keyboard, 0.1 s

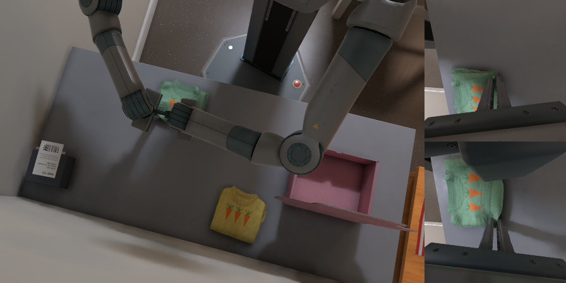R -198 1223 327, 5 98 17, -39 17 -91, 9. L -74 1221 293, 4 98 17, -12 17 -98, 8. Base. Camera 1245, 0 98 18, 100 0 0

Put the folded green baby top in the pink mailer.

R> x1 L> x1
